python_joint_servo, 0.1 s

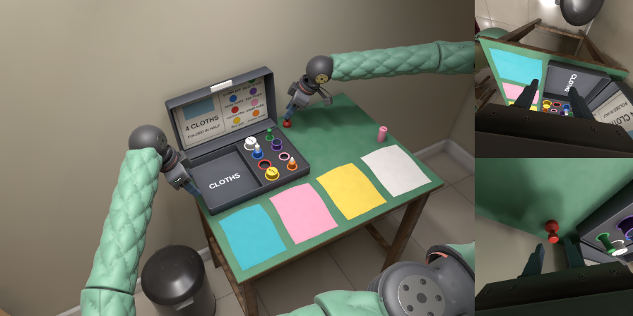R joints 93 20 -94 91 85 -60 17, 848 155 68, 25 39 -88, -84 55 0, 39. L joints 103 91 -91 114 112 -90 -58, 579 553 155, 4 -34 -94, 99 12 0, 59. Torso joints 464. Camera -104 559 959, 66 -14 -73, -30 -95 -9
right.servo_j([1.625, 0.347, -1.634, 1.592, 1.483, -1.046, 0.289])
right.gripper.move(0.039)
left.servo_j([1.806, 1.585, -1.597, 1.993, 1.948, -1.572, -1.005])
left.gripper.move(0.059)
torso.move(0.464)

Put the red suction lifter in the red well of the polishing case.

right.servo_j([1.617, 0.346, -1.636, 1.588, 1.481, -1.042, 0.277])
